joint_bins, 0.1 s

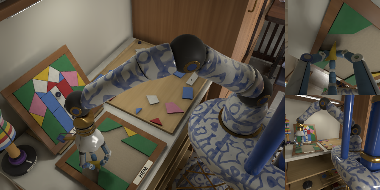R joints -60 46 -10 77 22 62 122, 344 470 57, -19 9 -98, 15 -98 -12, 22, tips 0 -19 146, 16 10 146, -17 9 146. Torso joints 527. Base. Camera -59 680 845, 46 -51 -73, -75 -66 -1

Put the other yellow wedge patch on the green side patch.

127 132 128 125 130 128 133 13 128 128 128 128 128 128 128 128 128 128 128 128 128
